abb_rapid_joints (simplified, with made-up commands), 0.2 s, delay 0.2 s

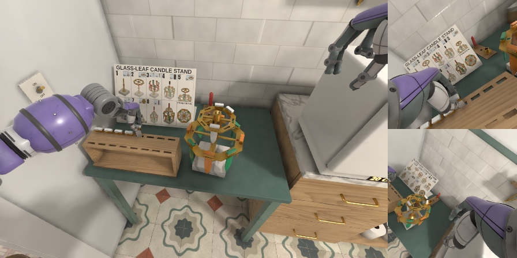R joints 89 53 -35 115 73 -103 33, 460 -221 1242, 0 0 -100, 97 25 0, 41, tips 15 19 124, 23 75 125, 7 75 126, -10 40 66. L joints 61 51 -51 87 45 -57 33, 570 301 928, 0 0 -100, -100 0 0, 7, tips 15 -35 124, 24 -56 126, 7 -58 125, -10 -41 59. Torso joints 503. Base. Camera 123 12 1400, 70 10 -71, 14 -99 0
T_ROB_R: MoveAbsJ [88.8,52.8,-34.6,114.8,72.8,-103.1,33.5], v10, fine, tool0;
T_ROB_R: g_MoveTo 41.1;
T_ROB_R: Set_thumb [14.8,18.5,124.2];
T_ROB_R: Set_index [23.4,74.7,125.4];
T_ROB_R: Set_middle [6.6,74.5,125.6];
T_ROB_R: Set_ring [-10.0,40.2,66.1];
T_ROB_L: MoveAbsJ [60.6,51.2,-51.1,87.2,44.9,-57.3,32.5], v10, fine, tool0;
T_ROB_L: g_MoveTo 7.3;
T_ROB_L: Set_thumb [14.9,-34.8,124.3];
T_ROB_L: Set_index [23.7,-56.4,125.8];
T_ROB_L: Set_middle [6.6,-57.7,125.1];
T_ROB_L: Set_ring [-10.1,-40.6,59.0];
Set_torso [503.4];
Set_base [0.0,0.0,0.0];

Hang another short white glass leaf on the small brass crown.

T_ROB_R: Set_thumb [14.8,18.0,124.2];
T_ROB_R: Set_index [23.3,74.9,125.3];
T_ROB_R: Set_middle [6.5,74.3,125.6];
T_ROB_R: Set_ring [-10.0,40.2,66.2];
T_ROB_L: MoveAbsJ [68.0,51.8,-49.1,94.3,52.3,-67.5,26.8], v300, fine, tool0;
T_ROB_L: g_MoveTo 0.0;
T_ROB_L: Set_thumb [16.9,-49.0,119.2];
T_ROB_L: Set_index [22.3,-49.3,123.2];
T_ROB_L: Set_middle [6.1,-51.8,122.6];
T_ROB_L: Set_ring [-10.2,-41.9,56.4];
